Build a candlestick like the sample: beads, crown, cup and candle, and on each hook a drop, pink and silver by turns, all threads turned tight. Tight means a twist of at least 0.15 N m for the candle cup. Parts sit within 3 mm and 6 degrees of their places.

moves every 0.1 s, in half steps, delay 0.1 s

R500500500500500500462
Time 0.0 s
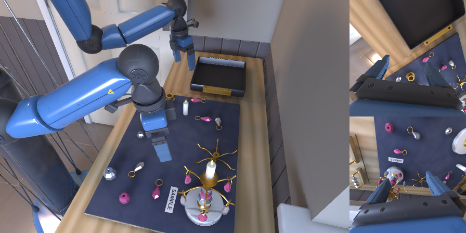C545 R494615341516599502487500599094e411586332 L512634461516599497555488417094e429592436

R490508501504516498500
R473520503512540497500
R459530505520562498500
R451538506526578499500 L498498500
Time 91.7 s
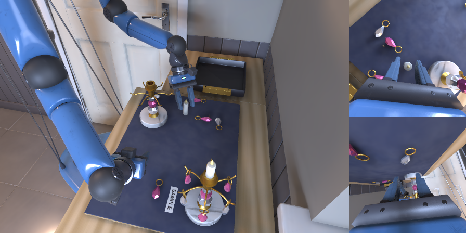C545 R473650357515562577402500520042e420583371 L513653416517587453406500466039e441588492

L500500500
hold
hold
hold
L500486500
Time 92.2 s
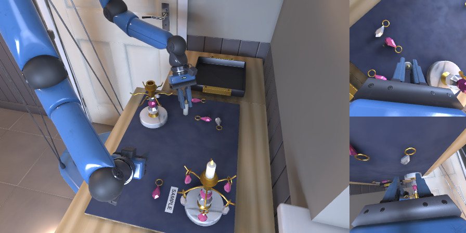C545 R473650357515562577402500520042e420583371 L513653416517587453406500466018e441588492

L500462500
L489436503502504501500
L471420509505508503500
L453412513508514502500
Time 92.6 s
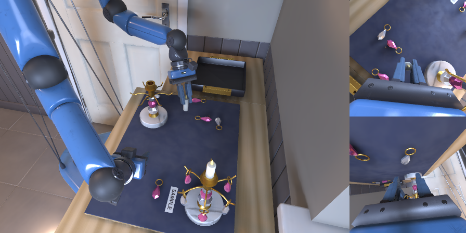C545 R473650357515562577402500520042e420583371 L511643416516587454405500468018e439589493

L440412515508520500500
L432416513506528493500
L434414508500536484500
L431416503496538482500
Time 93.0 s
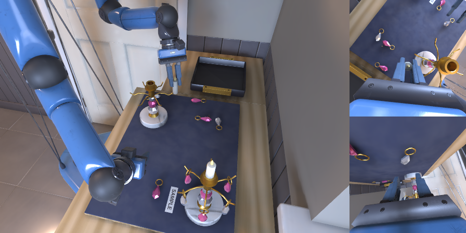C545 R473650357515562577402500520042e420583371 L498624419512589456401505484018e432591497

L426420497493532488500
L432434493493520502500
L442458491497504520500
L461480492500496525500
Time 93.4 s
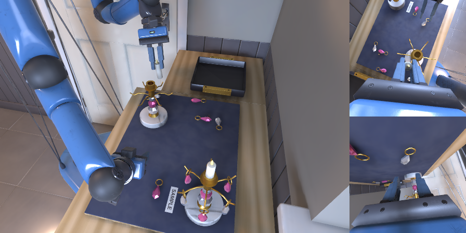C545 R473650357515562577402500520042e420583371 L483608419507586450400509502018e429592499

L485492494
hold
hold
hold
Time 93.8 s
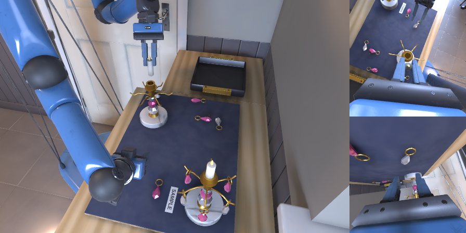C545 R473650357515562577402500520042e420583371 L480607418500587450400500500018e430592498

L498500483
L496502466
L497504462
L498506467
